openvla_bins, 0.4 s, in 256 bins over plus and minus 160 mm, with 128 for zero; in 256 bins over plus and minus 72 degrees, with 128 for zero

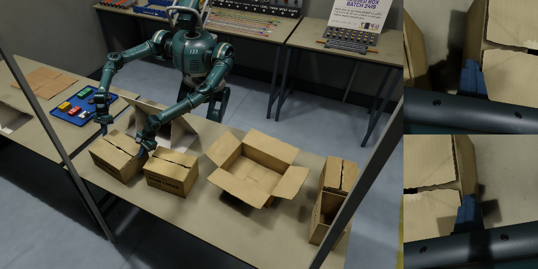R -536 6 1549, 0 95 31, -83 -18 53, 0. L -315 109 1433, -40 80 46, -73 -58 37, 0. Base. Camera 1170, -4 -72 -69

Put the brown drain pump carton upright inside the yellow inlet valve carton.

141 81 92 128 128 128 1 132 76 97 128 128 128 0 128 128 128
